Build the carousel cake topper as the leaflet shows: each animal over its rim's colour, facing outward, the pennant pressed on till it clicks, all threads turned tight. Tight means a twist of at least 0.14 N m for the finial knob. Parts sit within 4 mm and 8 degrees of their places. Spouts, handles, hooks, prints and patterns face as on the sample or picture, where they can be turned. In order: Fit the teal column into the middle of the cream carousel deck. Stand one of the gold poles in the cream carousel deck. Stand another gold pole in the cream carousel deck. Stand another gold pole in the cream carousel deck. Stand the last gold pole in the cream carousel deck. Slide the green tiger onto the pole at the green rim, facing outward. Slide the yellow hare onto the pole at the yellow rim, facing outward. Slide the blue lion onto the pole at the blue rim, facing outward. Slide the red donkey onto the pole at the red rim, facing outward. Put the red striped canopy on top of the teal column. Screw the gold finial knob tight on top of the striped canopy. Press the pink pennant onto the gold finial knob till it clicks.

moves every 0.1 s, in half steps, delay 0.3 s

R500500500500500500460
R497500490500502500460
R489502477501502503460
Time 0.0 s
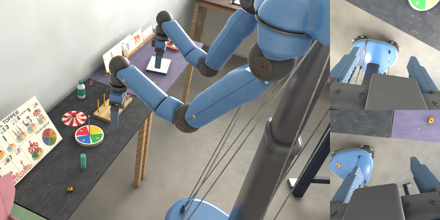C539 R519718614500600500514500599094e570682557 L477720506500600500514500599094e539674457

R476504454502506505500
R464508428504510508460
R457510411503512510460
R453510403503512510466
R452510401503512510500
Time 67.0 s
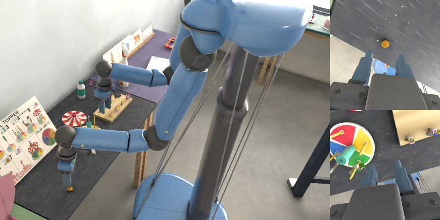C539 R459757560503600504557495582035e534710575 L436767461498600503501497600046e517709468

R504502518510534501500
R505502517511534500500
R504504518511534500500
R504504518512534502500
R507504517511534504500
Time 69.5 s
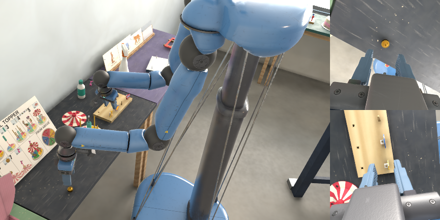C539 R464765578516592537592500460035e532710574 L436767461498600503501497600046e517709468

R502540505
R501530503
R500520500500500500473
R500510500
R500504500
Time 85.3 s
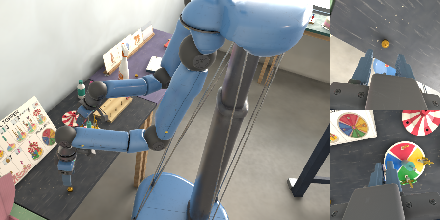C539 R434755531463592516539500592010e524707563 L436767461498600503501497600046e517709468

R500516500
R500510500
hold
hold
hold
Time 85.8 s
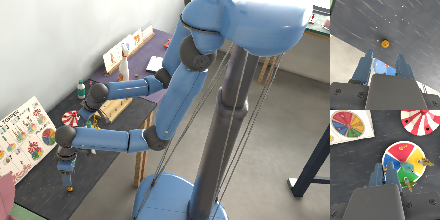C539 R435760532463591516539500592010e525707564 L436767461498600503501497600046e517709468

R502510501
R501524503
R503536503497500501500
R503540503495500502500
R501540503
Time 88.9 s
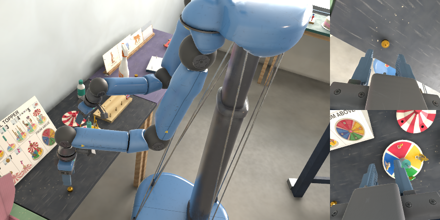C539 R436748534466593516552504585034e524707564 L436767461498600503501497600046e517709468

R543488583498538495500
R545498583498538495500
R545508583499536496500
R545514583500536494500
R545518583502538494500
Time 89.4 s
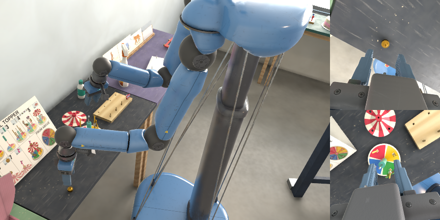C539 R446738553479595522579504562034e529709571 L436767461498600503501497600046e517709468

R544522581501538496500
R543526578503536497500
R543526578503536497500
R543528578505536498500
R543530576505536498500
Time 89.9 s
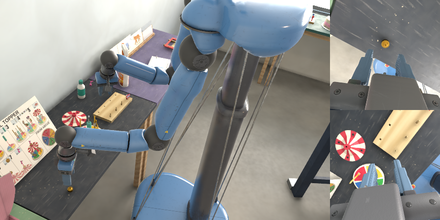C539 R458743576491596526595500530034e539711576 L436767461498600503501497600046e517709468

R543532576507536498500
R541534576509536499500
R541536576509536499500
R540538573508536501500
R538540568508534501500
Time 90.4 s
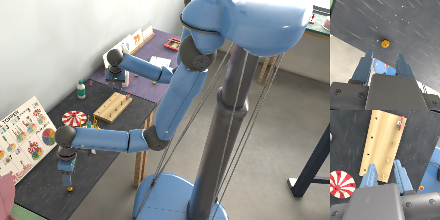C539 R470752598504595532600498496034e547711578 L436767461498600503501497600046e517709468

R533540562509532499500
R523532544509524499500
R511524523506514500500
R504512508
R501502503
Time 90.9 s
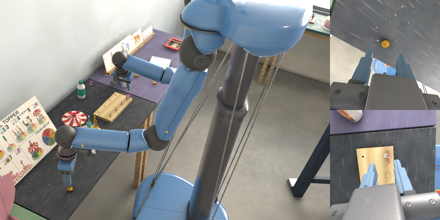C539 R480763617515592536593499464034e549711578 L436767461498600503501497600046e517709468

hold
hold
R504516506500502500500
R507534511500504500500
R506540508
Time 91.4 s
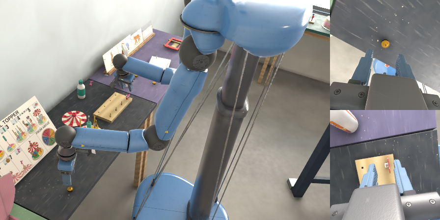C539 R481765619516592537592499460034e549711578 L436767461498600503501497600046e517709468

R502538505
R501530503
R500520500501500503473
R500512500
R502506501500500500500
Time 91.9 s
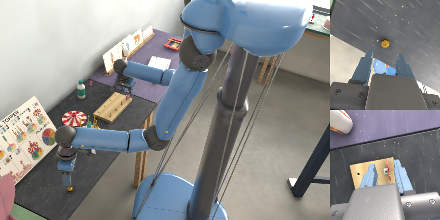C539 R482775620517591536591499459034e549711578 L436767461498600503501497600046e517709468

hold
hold
hold
hold
hold
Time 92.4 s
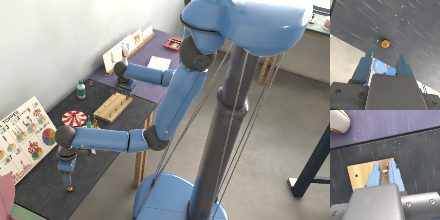C539 R482776621517591537591500459011e549711578 L436767461498600503501497600046e517709468

R500498500500500500496
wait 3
R500480500
R499460497498498499500
R495460490495488496500
R489472483490476492500
R484480478486468491500
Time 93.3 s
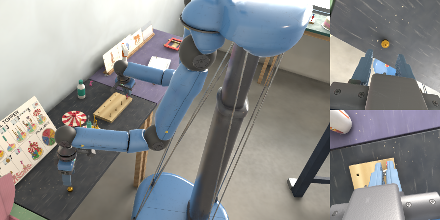C539 R482772620516592536591500459010e549711578 L436767461498600503501497600046e517709468

R479484474486466493500
R480488472486468493500
R481490470486468493500
R481490470487466494500
R479490469487466495500
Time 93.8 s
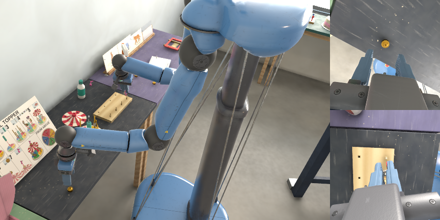C539 R478766614514594530599490487010e548711578 L436767461498600503501497600046e517709468

R479490469487466495500
R480490472487466495500
R480490472489466496500
R479492469488466498500
R479492469488466498500
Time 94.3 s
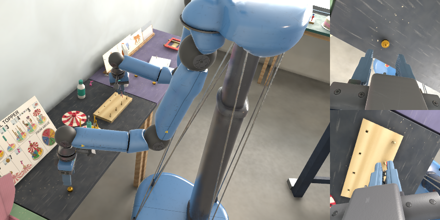C539 R472764606510597522597485521010e545711579 L436767461498600503501497600046e517709468

R481492470488466498500
R479492469488466498500
R478492471490466499500
R479492469489466500500
R481492470489464500500
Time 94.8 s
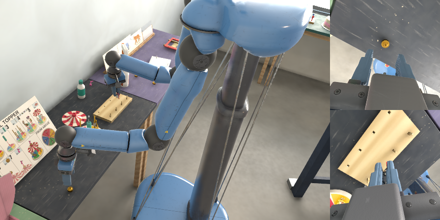C539 R466761597507599514584487553010e541711579 L436767461498600503501497600046e517709468

R479492469489464500500
R479494469489466500500
R481494470490466503500
R478492471490466503500
R478492471490466503500
